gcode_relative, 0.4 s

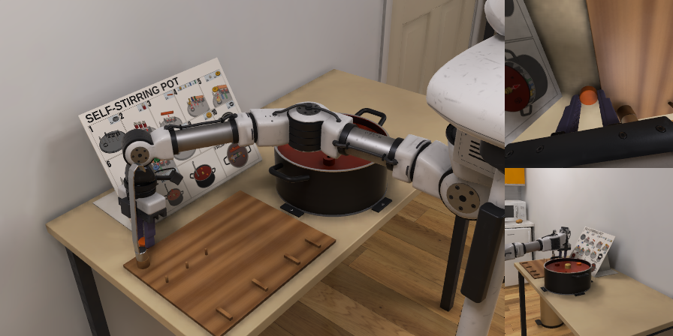R 757 437 21, -3 13 -99, -99 -15 1, 29. Base. Camera -193 831 835, 67 -50 -54, -63 -78 -6

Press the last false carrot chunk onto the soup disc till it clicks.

G91 G1 X-0.9 Y-8.8 Z23.6 A0.0 B0.0 C0.0 S19.6
